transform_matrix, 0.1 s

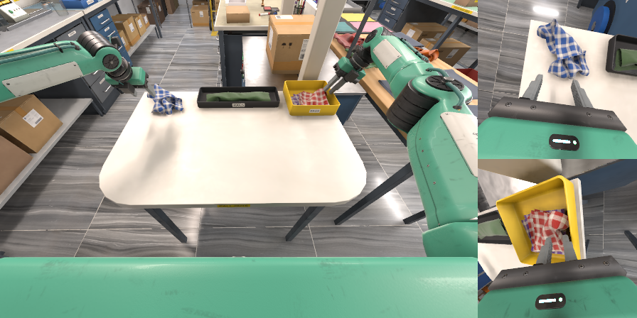R 835 -393 71, 12 41 -90, 0 -91 -41, 22. L 730 358 120, 50 1 -86, 0 -100 -1, 60. Base. Head 0 52. Camera 131 0 488, 61 0 -79, 0 -100 0
right matrix: 0.992 0.005 0.124 0.835 -0.047 -0.911 0.410 -0.393 0.115 -0.413 -0.904 0.071; gripper: 0.022
left matrix: 0.865 -0.005 0.503 0.730 -0.010 -1.000 0.007 0.358 0.503 -0.011 -0.864 0.120; gripper: 0.060
base: 0.000 0.000 0.000
head: -0.001 0.908

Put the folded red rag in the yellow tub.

right matrix: 0.992 0.004 0.123 0.833 -0.046 -0.913 0.406 -0.396 0.114 -0.408 -0.906 0.086
left matrix: 0.865 -0.005 0.502 0.730 -0.010 -1.000 0.007 0.358 0.502 -0.011 -0.865 0.120
